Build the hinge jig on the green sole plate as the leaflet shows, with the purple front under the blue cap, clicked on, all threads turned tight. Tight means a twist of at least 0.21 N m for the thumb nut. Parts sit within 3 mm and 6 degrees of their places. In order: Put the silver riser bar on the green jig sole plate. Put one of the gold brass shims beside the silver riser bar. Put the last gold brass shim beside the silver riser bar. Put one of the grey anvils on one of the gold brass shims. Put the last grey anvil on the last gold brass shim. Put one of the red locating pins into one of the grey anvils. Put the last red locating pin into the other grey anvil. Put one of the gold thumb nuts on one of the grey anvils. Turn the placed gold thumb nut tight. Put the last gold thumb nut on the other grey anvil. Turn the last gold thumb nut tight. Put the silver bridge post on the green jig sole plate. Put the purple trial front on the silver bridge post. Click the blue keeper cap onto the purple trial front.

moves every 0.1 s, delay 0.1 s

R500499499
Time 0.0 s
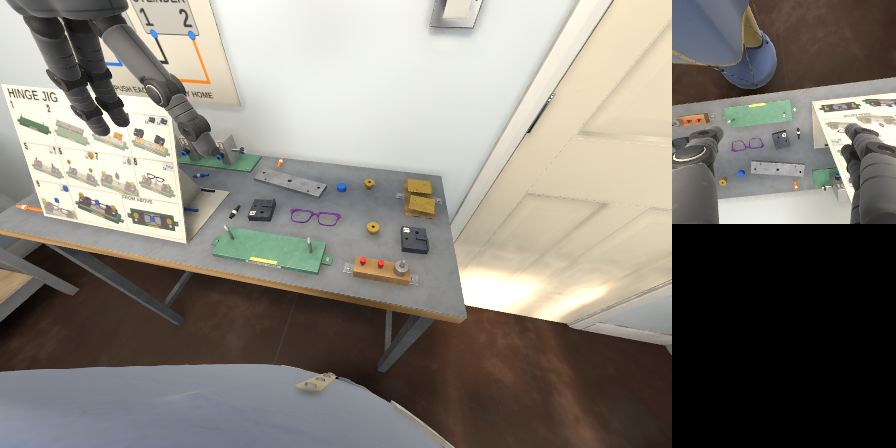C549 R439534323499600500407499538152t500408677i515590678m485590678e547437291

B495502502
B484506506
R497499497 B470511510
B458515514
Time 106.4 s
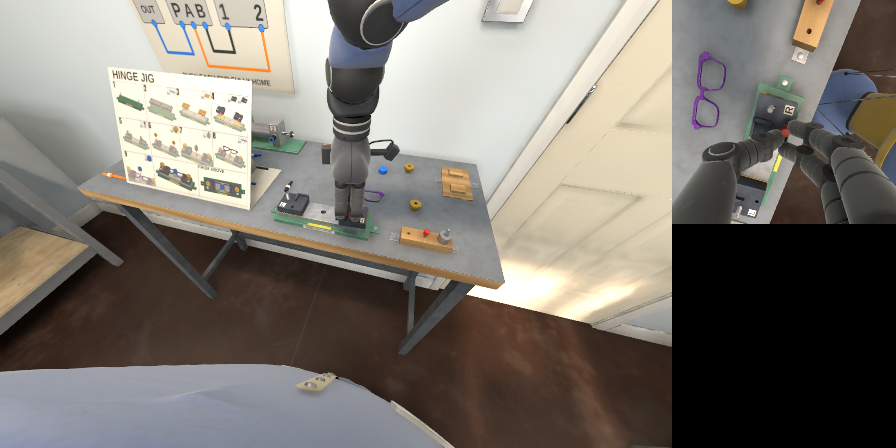C549 R506588337499600500499500400000t500489676i515513679m485503675e593445293

R498499502
R498499502
hold
hold
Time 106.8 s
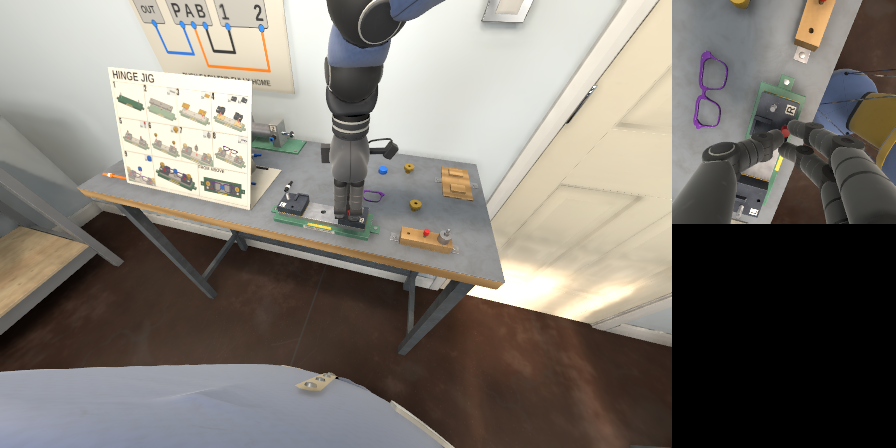C549 R506588338499600500499500400000t500489676i515513679m485503675e592445293

hold
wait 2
R499501499
hold
R499502499
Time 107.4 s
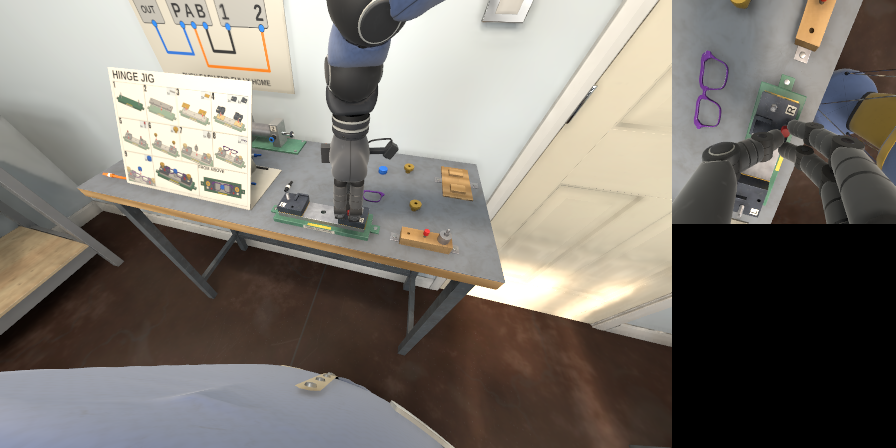C549 R506588338499600500499500400000t500489676i515513679m485503675e592445293

R499503500
R498503500
R498504499
hold
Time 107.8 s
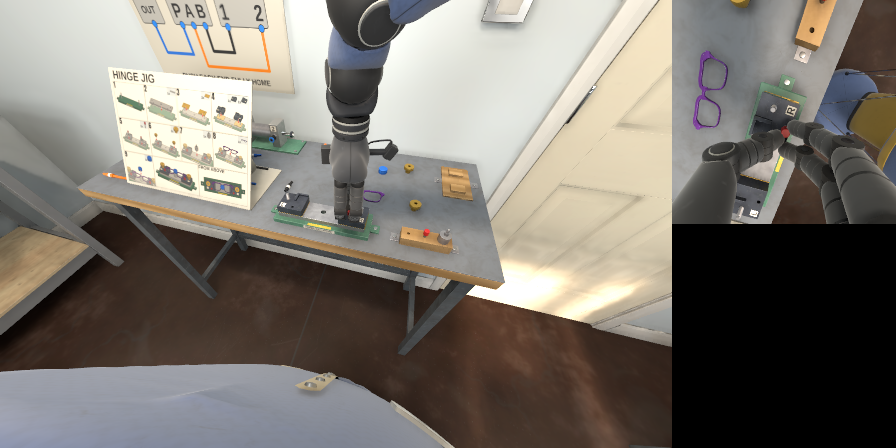C549 R506589338499600500499500400000t500489676i515513679m485503675e592445294

hold
Rt500507497i500486494
R499502500
Rt500506498i500489496
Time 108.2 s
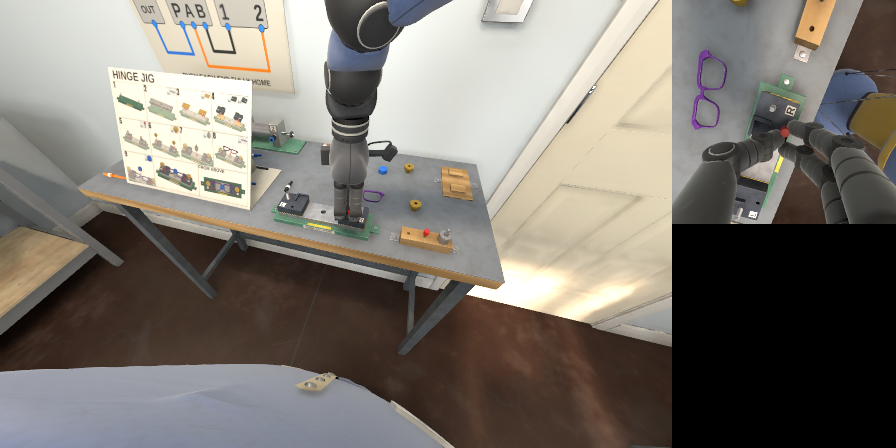C549 R506589338499600500499500400000t500489676i515513678m485503675e592445294

Rt500502499i500496499m500499500
Rt500499500i500501500m500501500
Rt500498500i500502500m500503500
Rt500497500i500503500m500504500
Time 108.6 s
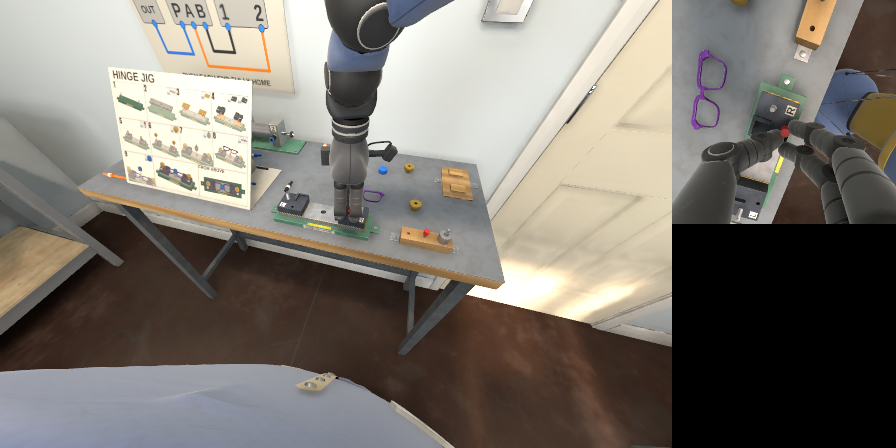C549 R506589338499600500499500400000t500488676i515515679m485504675e592446294

Rt500496500i500504500m500505500
Rt500493501i500505500m500510502
Rm500510502
Ri500501499m500509502
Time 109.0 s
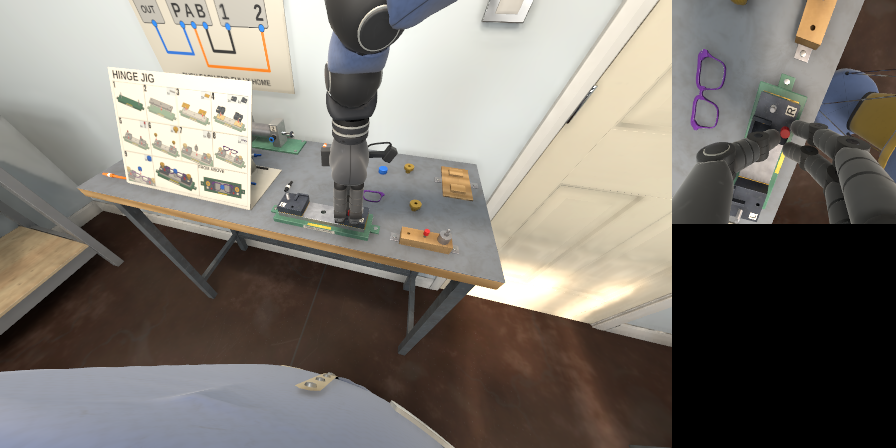C549 R506590338499600500499500400010t500483676i515519679m485511676e592446294

hold
Rm500503501
Ri500499500
hold
R499498499
hold
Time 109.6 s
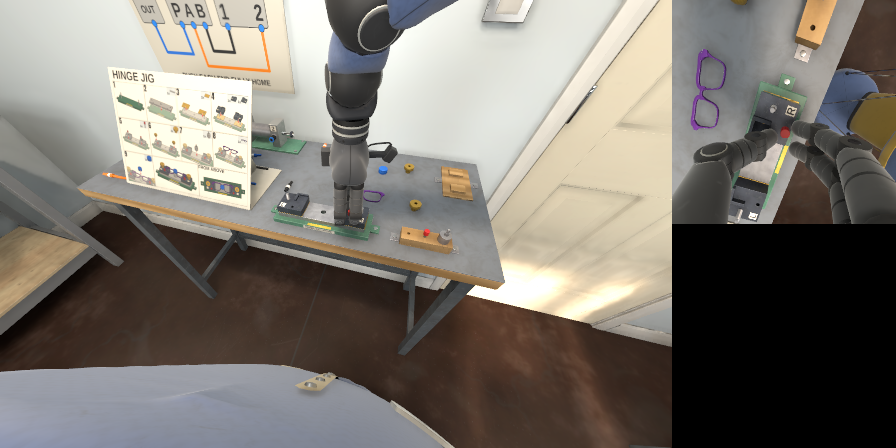C549 R506590338499600500499500400015t500480677i515519678m485518678e592446294

R499498500
R499498500
hold
R498498499
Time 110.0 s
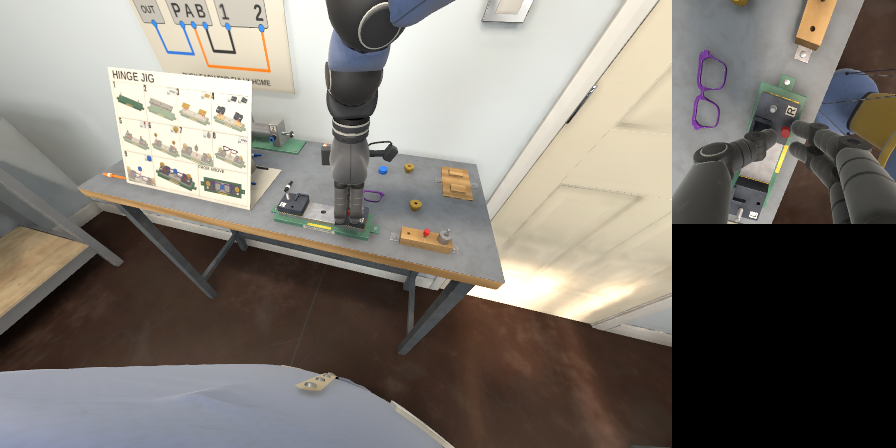C549 R506589338499600500499500400015t500480677i515518678m485518678e592446294

Re497499499
hold
hold
Rt500496500i500504500m500505500
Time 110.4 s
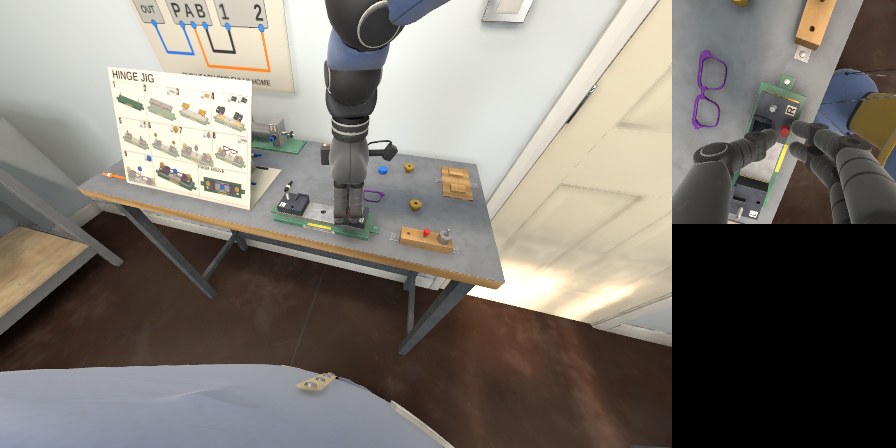C549 R506589338499600500499500400015t500480677i515518678m485518678e592445293

R500499500t500495500i500505500m500506500
R500499499499501500500
hold
R499499499500500499500
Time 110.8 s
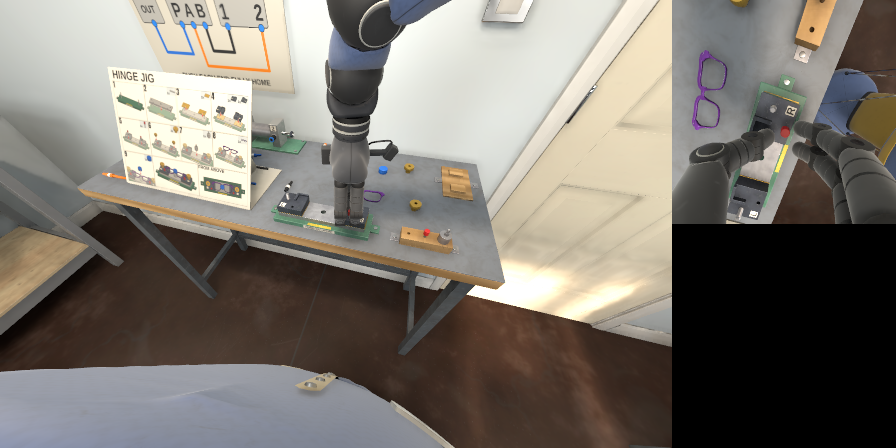C549 R506589338499600500499500400024t500476677i515522678m485523678e592445293

hold
hold
R499499500t500505500i500495500m500496500
hold
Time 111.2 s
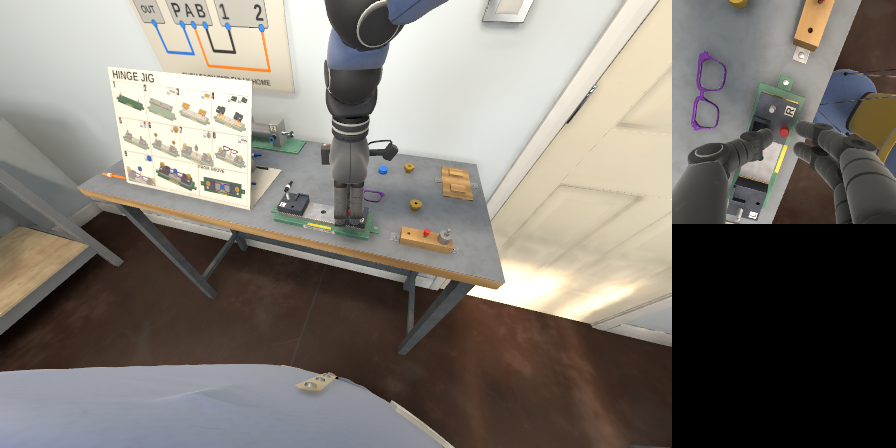C549 R506589338500600500499500400026t500475677i515523678m485524678e591445293

Rt500505500m500496500
Rt500505500i500495500m500496500
Rt500505500i500495500m500496500
Rt500505500i500495500m500496500
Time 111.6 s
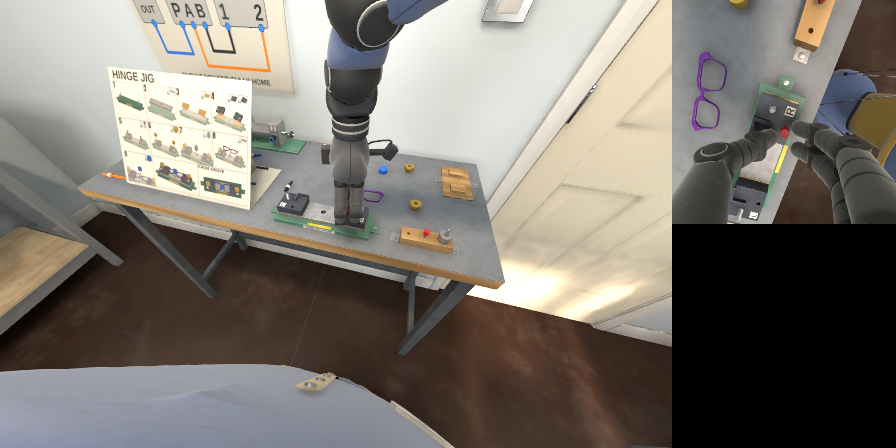C549 R506589338500600500499500400015t500481677i515518678m485520678e591445293

Rt500505500i500495500m500496500
Rt500505500i500495500m500496500
Rt500501500i500499500m500496500
Rm500496500
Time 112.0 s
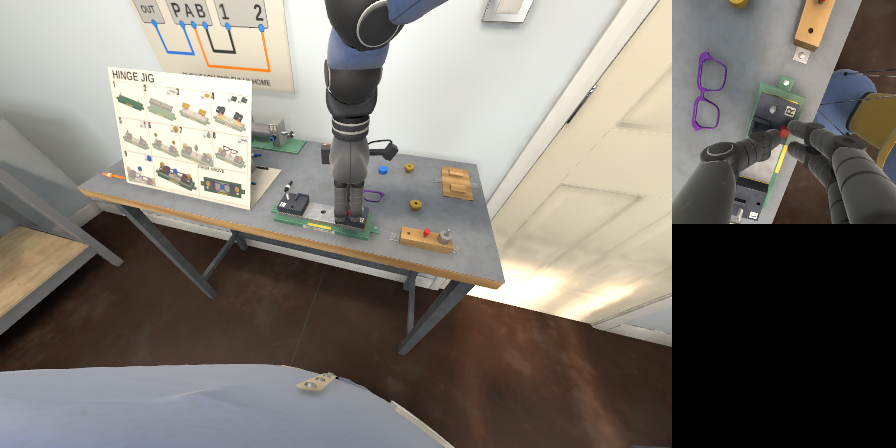C549 R506589338500600500499500400006t500486677i515514679m485515678e591445293

Ri500500499m500496500
Rm500496500
Rm500495500
Rt500503499i500498499m500499500
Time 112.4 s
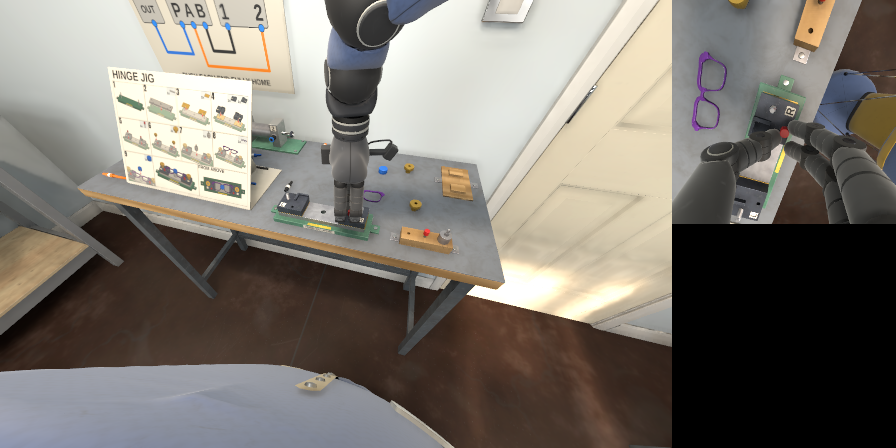C549 R506589338500600500499500400004t500486677i515514678m485511678e591445293

Rt500507497i500494498m500497498
Rt500511495i500491497m500495497
Rt500511495i500490496m500494497
Ri500489496
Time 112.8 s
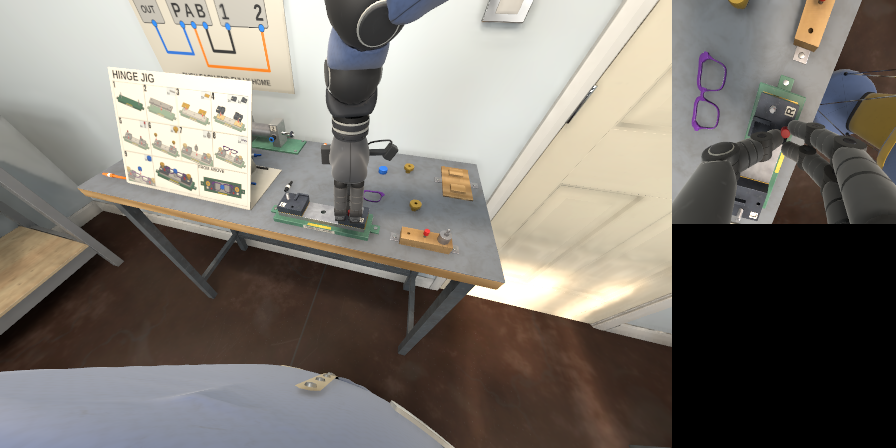C549 R506589338500600500499500400000t500488676i515514678m485507676e591445293

hold
Rt500508497
hold
Ri500488496
R498500500
hold
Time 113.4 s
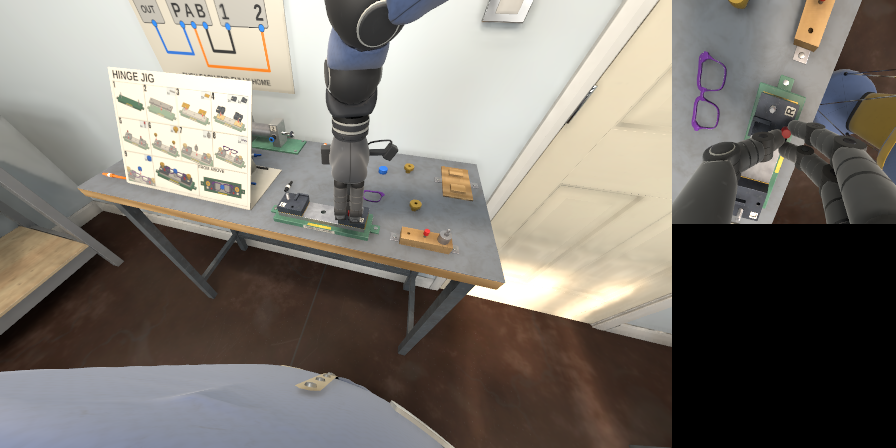C549 R506589338500600500499500400000t500489676i515514678m485504675e591445293

hold
R498500499
R498500498
R498500498
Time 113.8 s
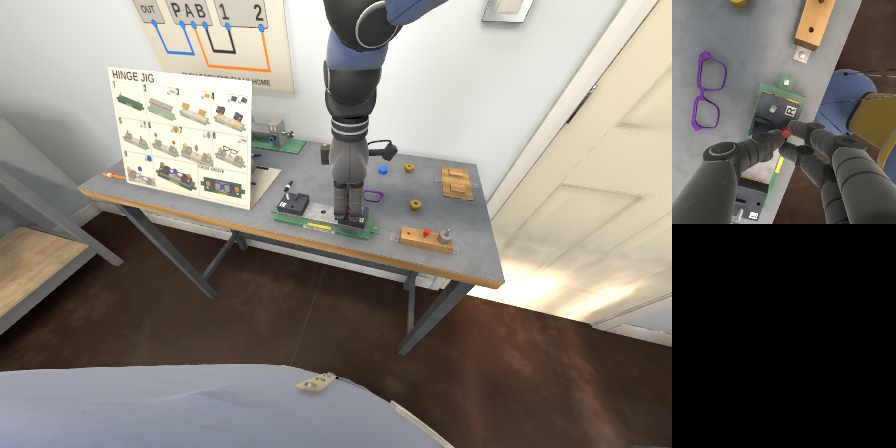C549 R506589338500600500499500400000t500489676i515514678m485504675e591445294

R499500498
hold
R500500498
R501500498
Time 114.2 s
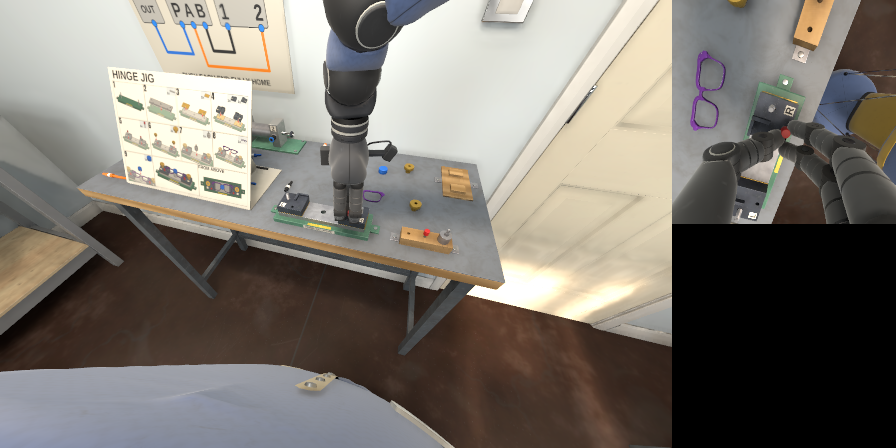C549 R506589338500600500499500400000t500489676i515514678m485504675e591445293

R501500499
R500500501
R500500502
R499500502t500507497i500489496m500499500
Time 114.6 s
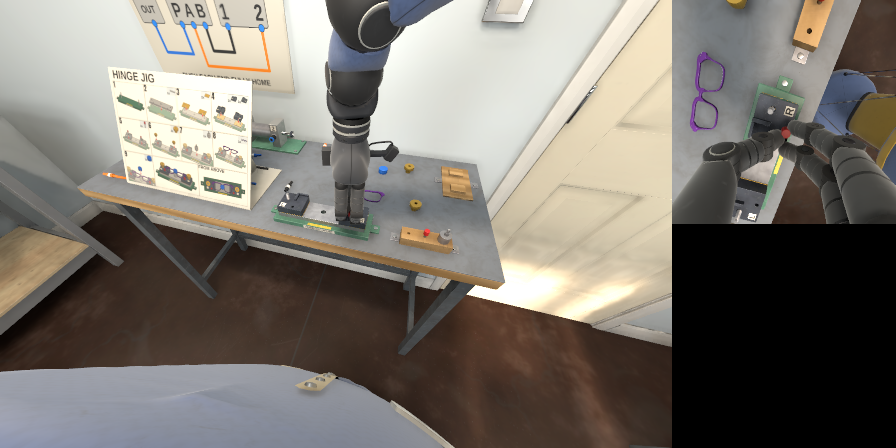C549 R507589338500600500499500400000t500489676i515514678m485504675e592445293

hold
R497500501t500508496i500488495
Rm500498499
R497500500
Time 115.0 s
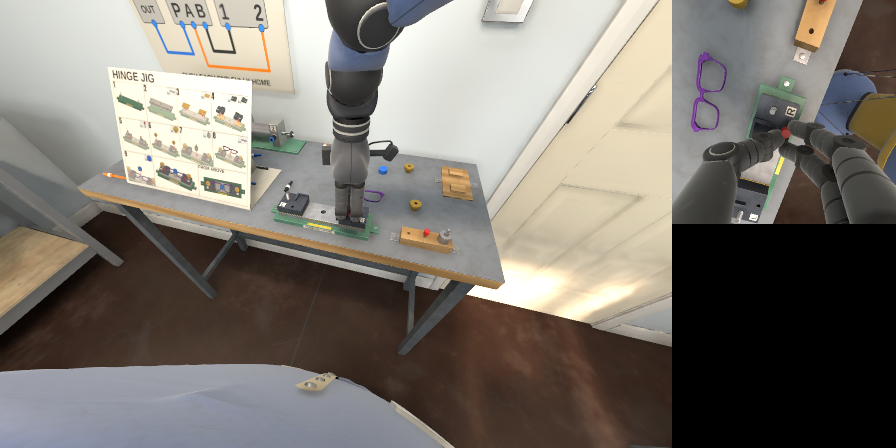C549 R507589338500600500499500400000t500489676i515514678m485504676e591445294

R497500499
R497499498
R497499498
R498499498
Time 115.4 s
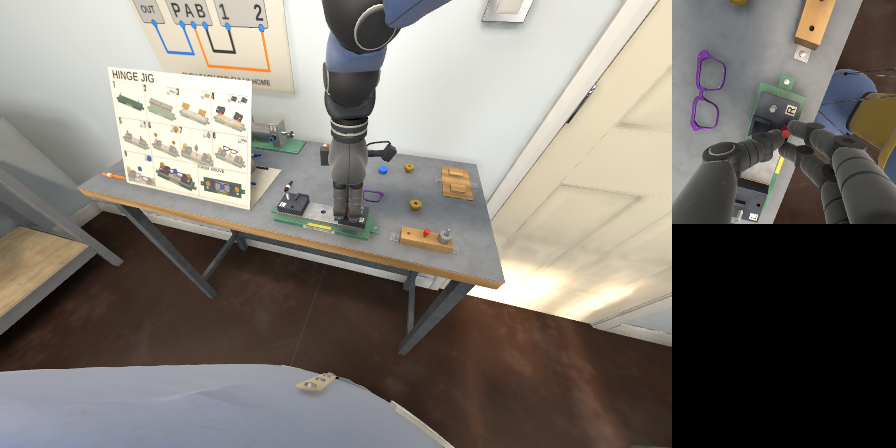C549 R506589338500600500499500400000t500489676i515514678m485503675e591445294

R499499497
R500499498
R501499499t500505498i500491496m500501500
Rt500502499i500493497m500503501
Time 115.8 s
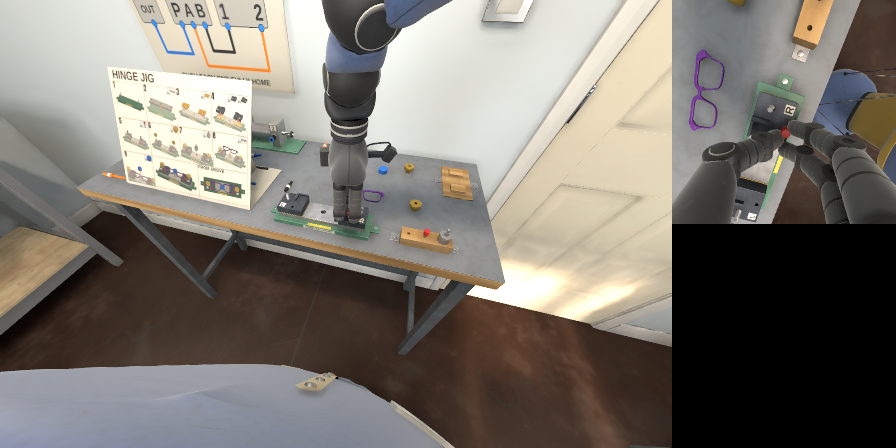C549 R506589337500600500499500400000t500489676i515514678m485503675e591445294

R500499500
R499500501
Rt500504499i500493498
hold
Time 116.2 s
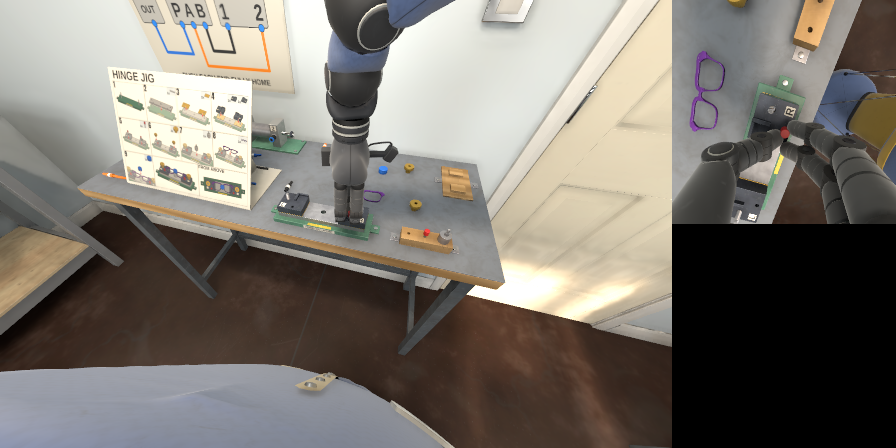C549 R506589338500600500499500400000t500488676i515513678m485506676e592445294

hold
R498499500
Ri500492497
hold
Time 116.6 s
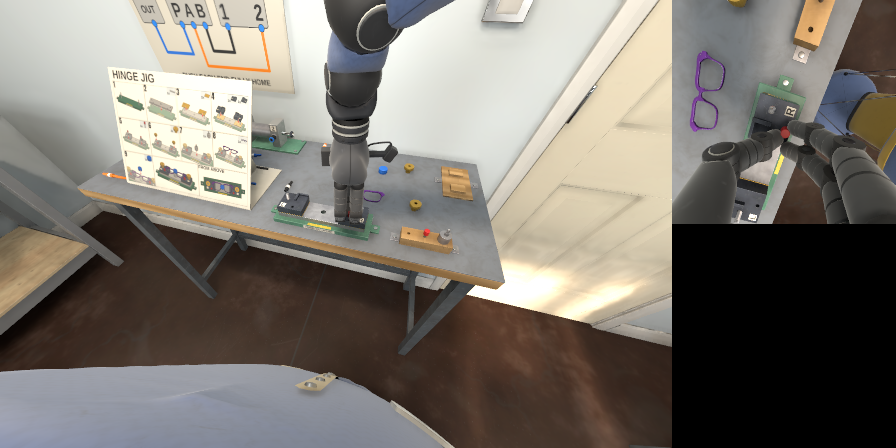C549 R506589338500600500499500400000t500488676i515514678m485506676e592445294

Rt500505498
hold
Rt500502499i500496498
Rt500499500i500499500
Rt500498500i500502500m500502500
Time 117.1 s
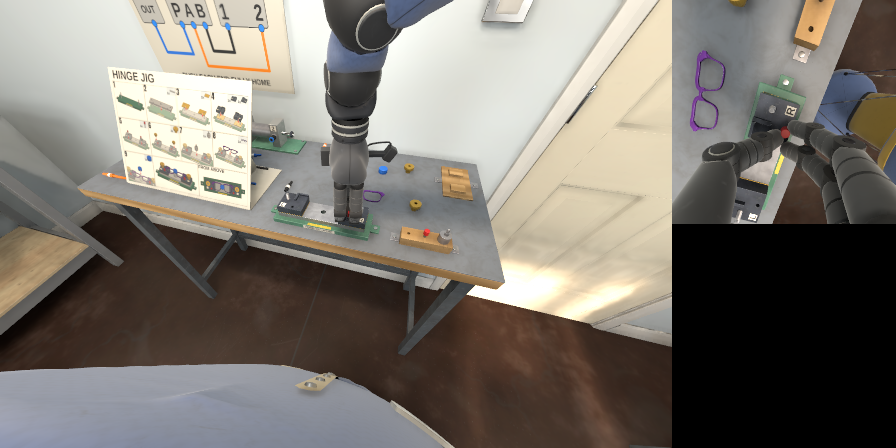C549 R506589338500600500499500400000t500488676i515514678m485506676e591445294

Rt500497500i500503500m500503500
Rt500496500i500504500m500505500
Rt500494500i500505500m500508501
Ri500503500m500508501
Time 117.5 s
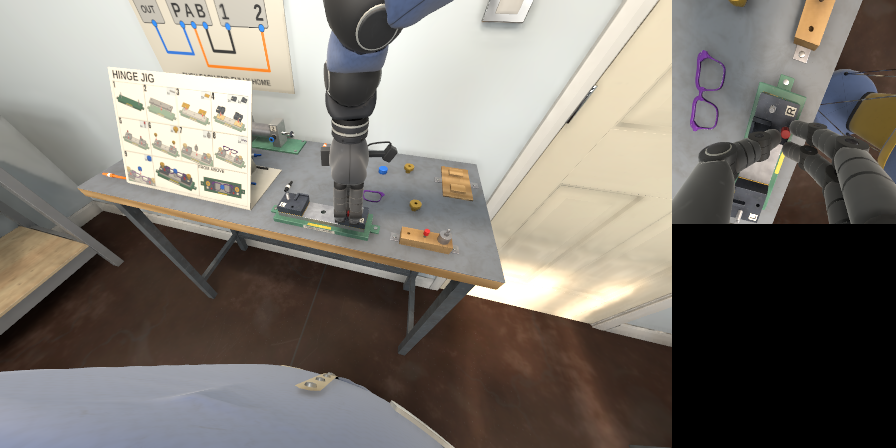C549 R506589338500600500499500400007t500484676i515517678m485509676e591445294

R499499499i500501500m500507502
Ri500499500
Rm500503501
hold
hold
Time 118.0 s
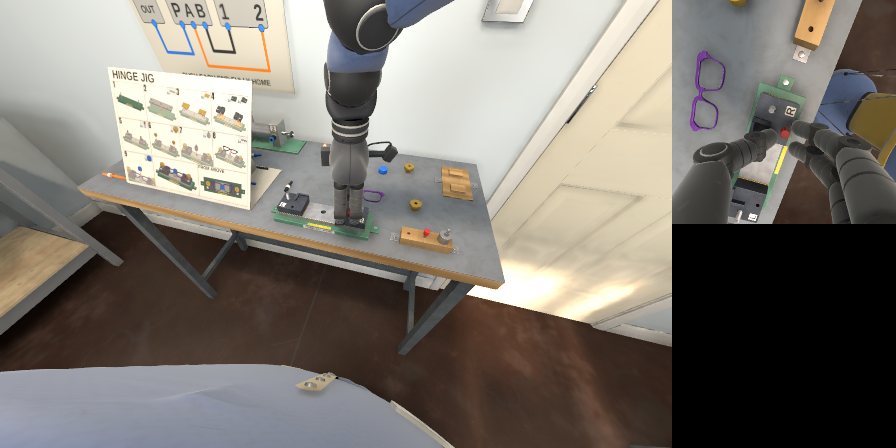C549 R506589338500600500499500400015t500480676i515519678m485518678e592445294

hold
hold
R499498500
R499497500
R499497499
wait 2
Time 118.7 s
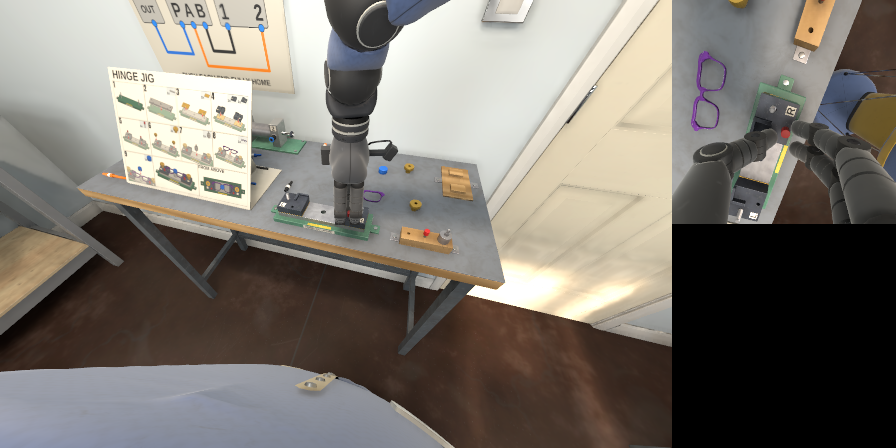C549 R506589338500600500499500400016t500480676i515519678m485518678e592445294

hold
R498498499
R498498499501499501500
hold
R499499499500500500500
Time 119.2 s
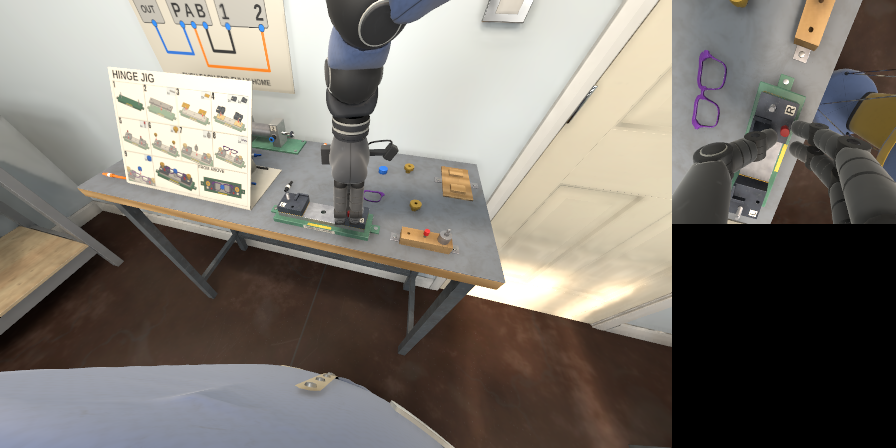C549 R506588338499600500499500400016t500480676i515519678m485518678e592445293

hold
hold
Rt500505500i500494500m500495500
hold
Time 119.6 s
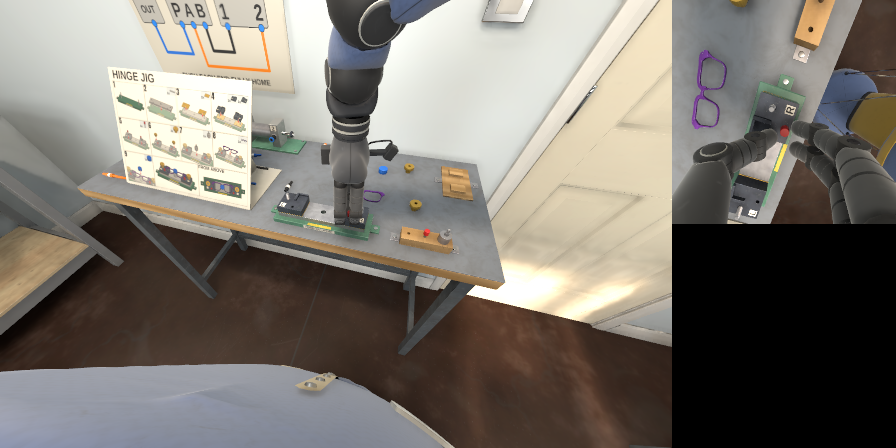C549 R506588338499600500499500400015t500480676i515518678m485518678e592445293

Rm500495500
Rt500505500i500494500m500495500
Rt500505500i500499500m500495500
Rt500499500m500495500
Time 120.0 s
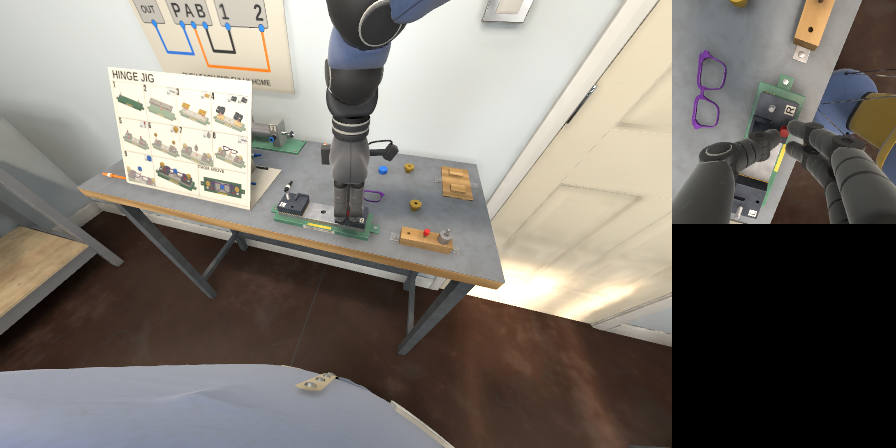C549 R506588338499600500499500400005t500485677i515513679m485512678e592445293

Rt500501499i500497498m500499499
Rt500505497i500491497m500497498
Rt500512495i500489496m500494497
Rt500515494i500487495m500492496
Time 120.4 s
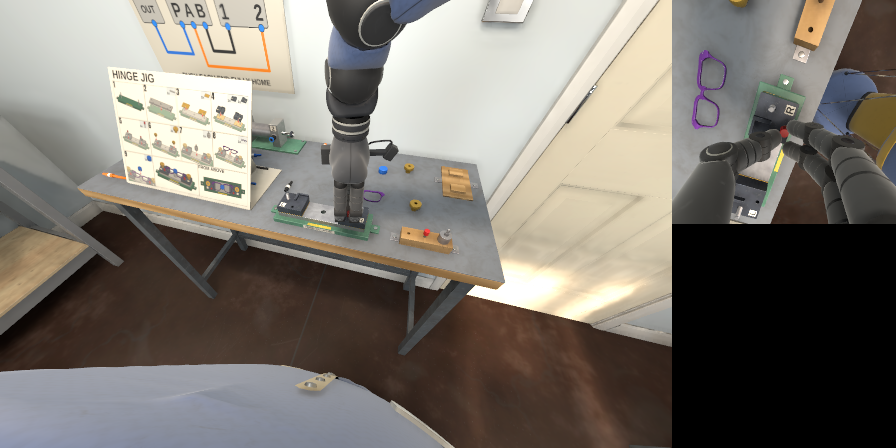C549 R506588338499600500499500400001t500486676i515512678m485509677e592445293

Rt500513495
hold
Rt500510495i500486494m500498499
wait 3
R499499501
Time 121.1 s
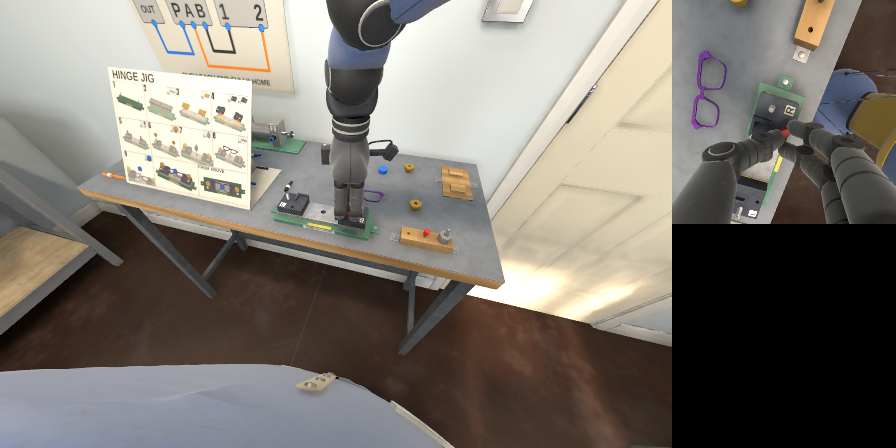C549 R506588338499600500499500400000t500489675i515513679m485503674e592445293

R499500501
R499500501
hold
R499500501
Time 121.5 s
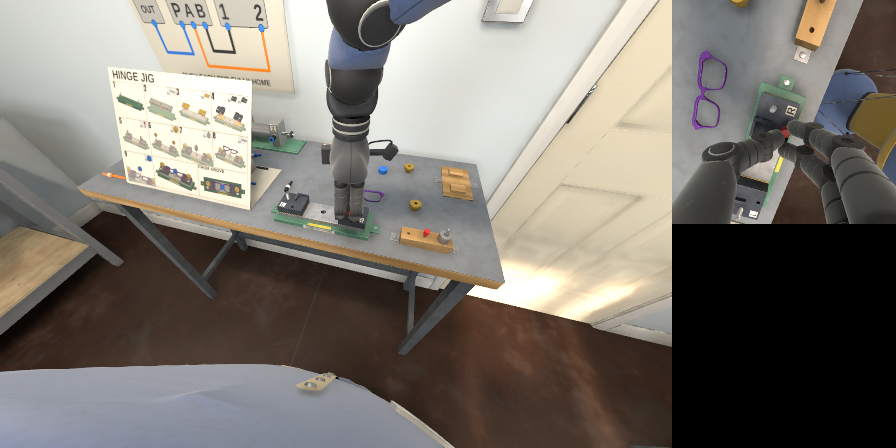C549 R506589338499600500499500400000t500489675i515513679m485503674e592445294

hold
R498501500
R498501500
Re499500499
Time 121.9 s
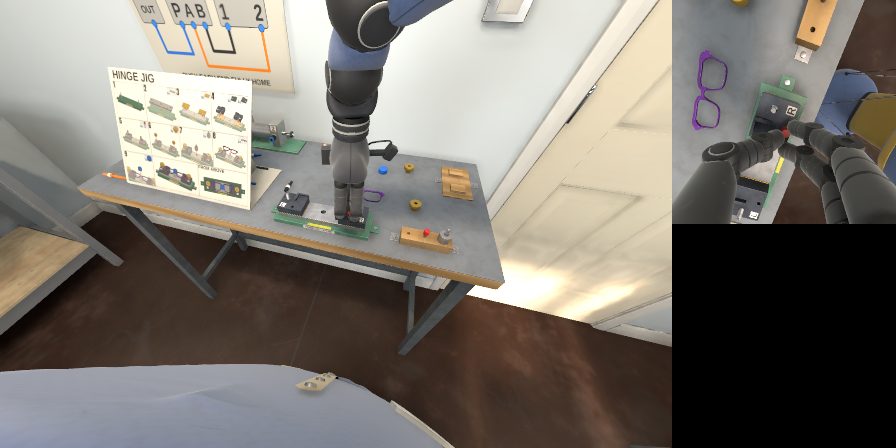C549 R506589338499600500499500400000t500489675i515513679m485503674e592446294

R499500499
hold
R499500500
hold
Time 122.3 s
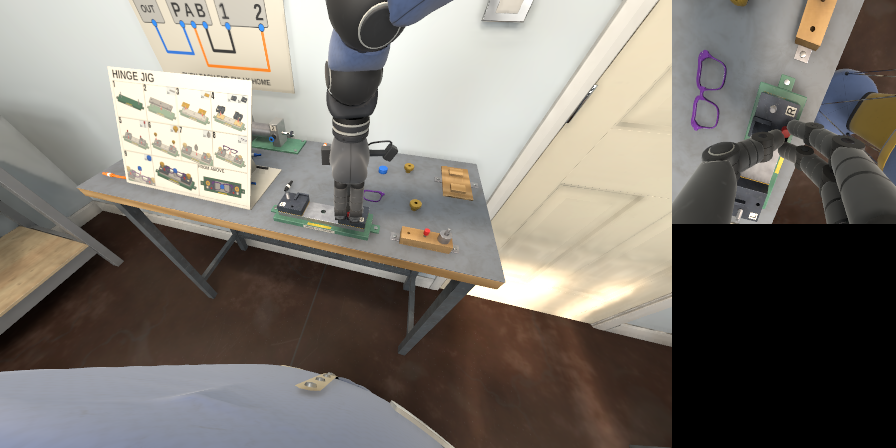C549 R506589338499600500499500400000t500489675i515513679m485503674e592445294

hold
hold
Rt500505498i500492497m500499500
Rt500501500i500499500m500499500
Rt500498500i500501500m500502500
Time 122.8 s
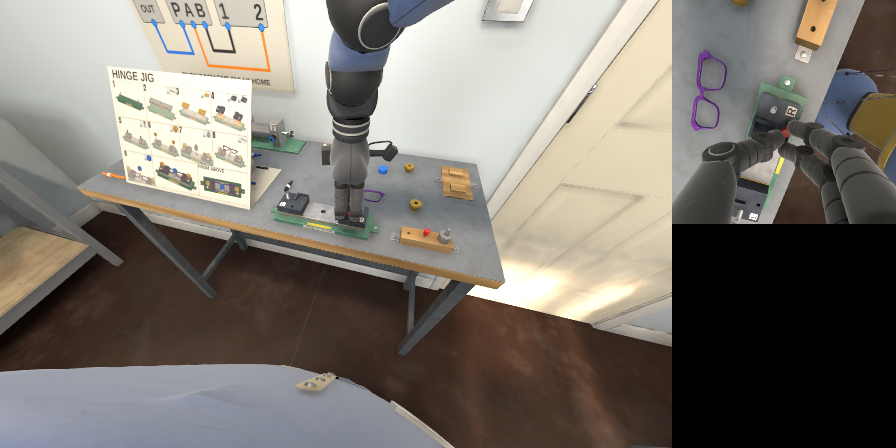C549 R506589338499600500499500400000t500489675i515513679m485503675e592445294

Rt500497500i500503500m500503500
Rt500496500i500504500m500505500
Rt500495500i500505500m500509502
Rt500495500i500504499m500510502
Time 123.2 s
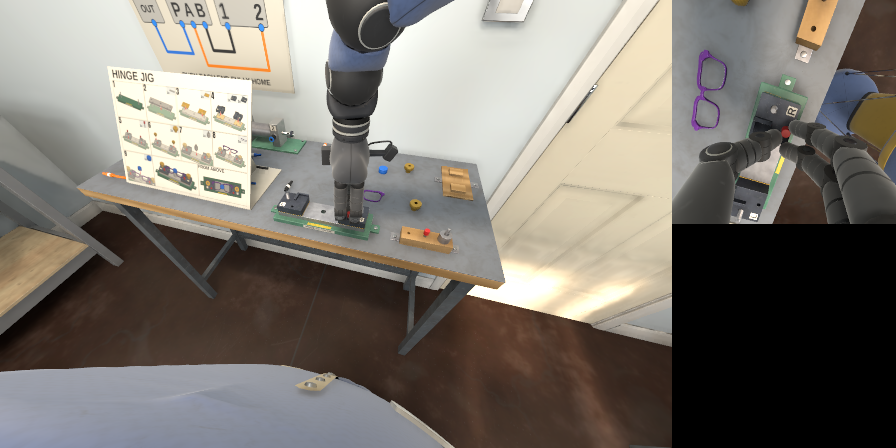C549 R506589338499600500499500400002t500486676i515516679m485506675e592445294

Rm500509502
Ri500500499m500507502
hold
Ri500499500
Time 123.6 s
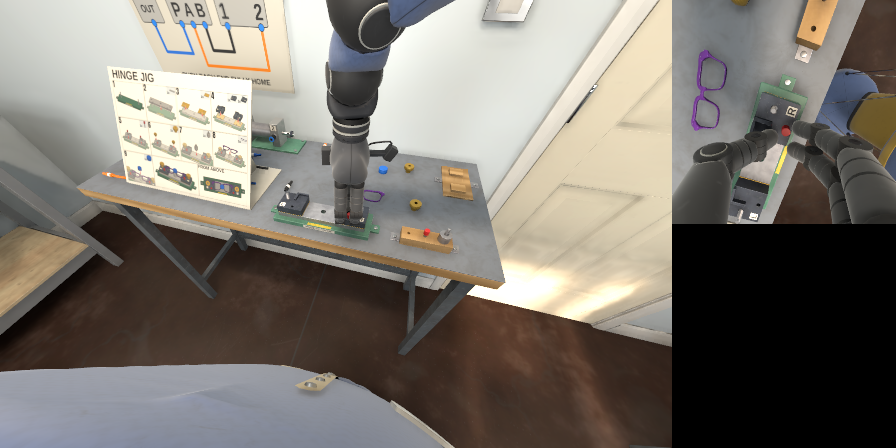C549 R506589338499600500499500400014t500481676i515520678m485516677e592445294

Rt500499501
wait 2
R499498499
R499497499
R498497499
hold
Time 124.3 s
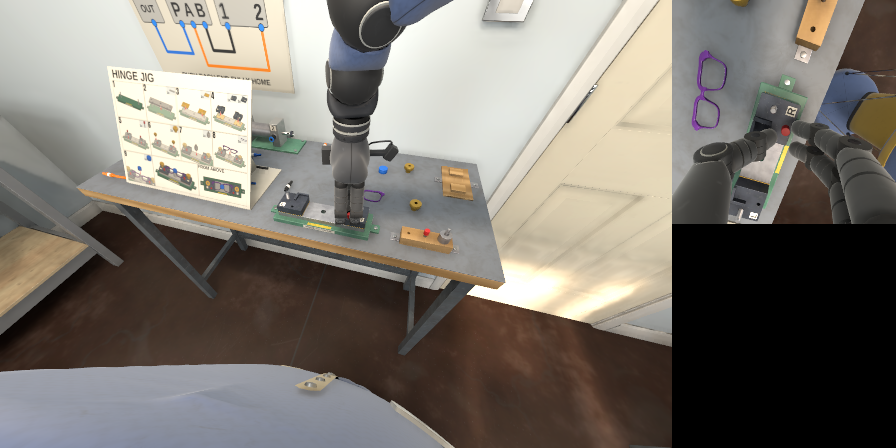C549 R506589338499600500499500400016t500480677i515519678m485518678e592445293

R499499500
hold
hold
R499490499t500495499i500505500m500506500
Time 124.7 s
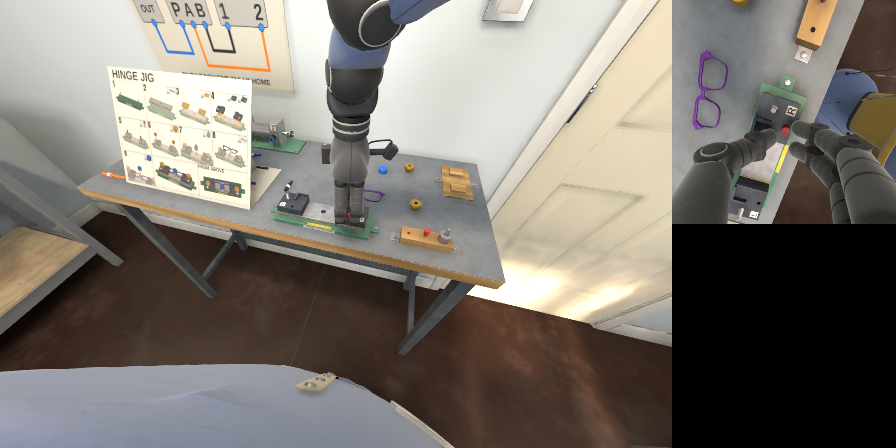C549 R506589338499600500499500400016t500480677i515519678m485518678e592445293

R501481499
R509475497500503500500t500496500
R519475494500506500500e519490477
R532483492500509500500e528493475
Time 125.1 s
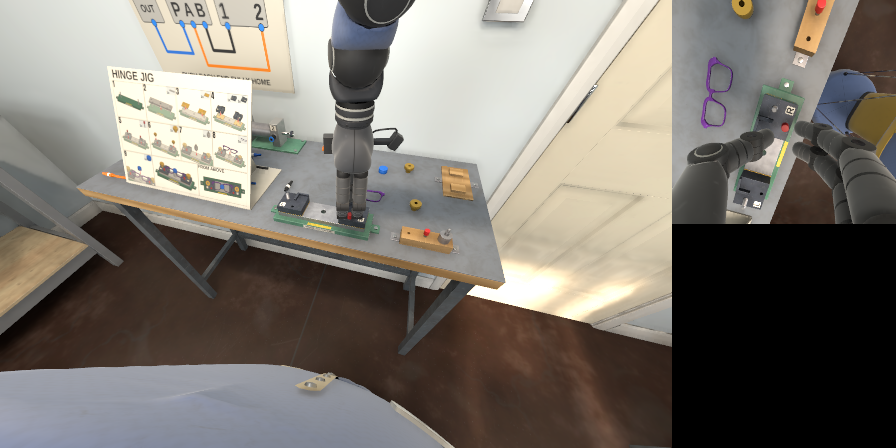C549 R508582338499600500497500400025t500475676i515523678m485523678e595442288

R541492490500511499500e534499477
R546498489500512499500e537503478
R547499490500512499500e536503476
R546499489499512499500e534504475
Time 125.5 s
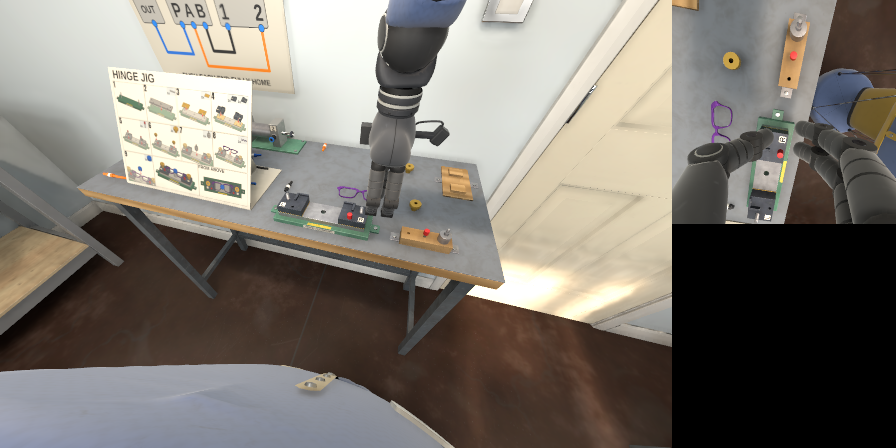C549 R525578334499600501482501402026t500475677i515524678m485524678e609441277

R544500489499512499500e532506476
R537505491500510498500
R528511493500508498500
R515515497
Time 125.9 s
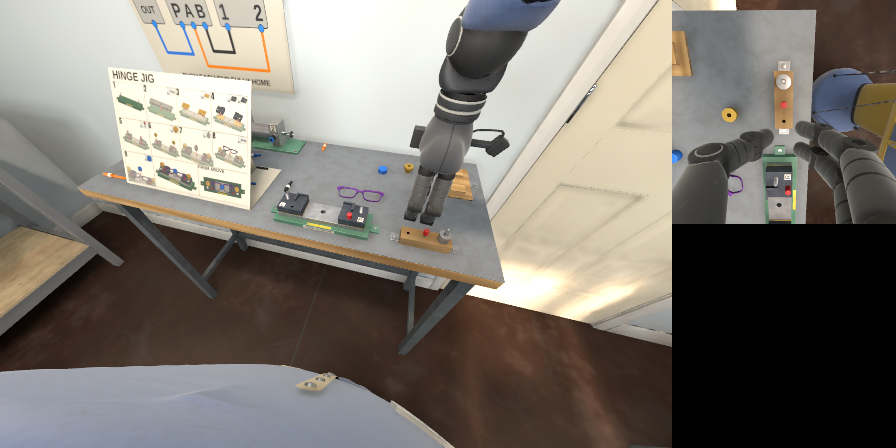C549 R544579330499600501466500406026t500475677i515524678m485524678e623443267

R505515499500502499500
R500509499
hold
hold
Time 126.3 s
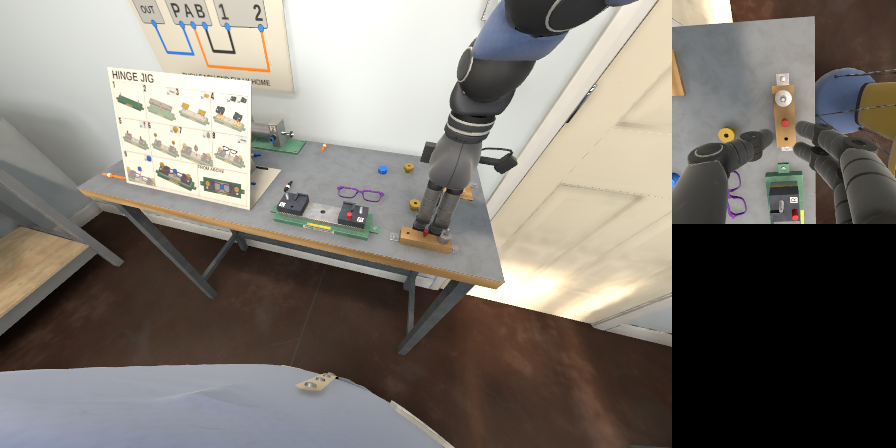C549 R549585329500600500461500408026t500475677i515524678m485524678e627447269

hold
R499505500500499500500
R499511501e502506508
R499513500500499501500e502507508
